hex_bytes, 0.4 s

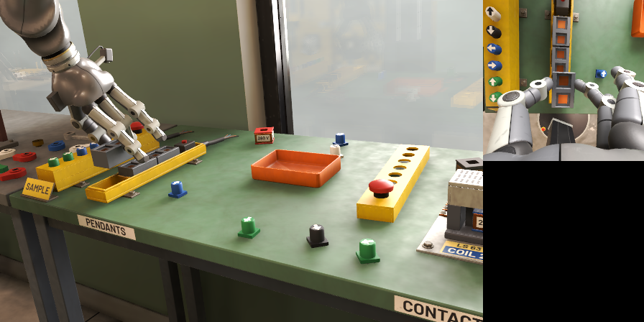R -275 262 959, 25 92 31, 82 -4 -57, 38, tips 0 -31 176, 30 94 176, 0 29 178, -30 96 176. Base. Camera 371, -3 32 95, 100 10 0

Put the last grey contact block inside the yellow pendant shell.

7547BA8628127F57EBD99800800800800800800800800800800800800800800800
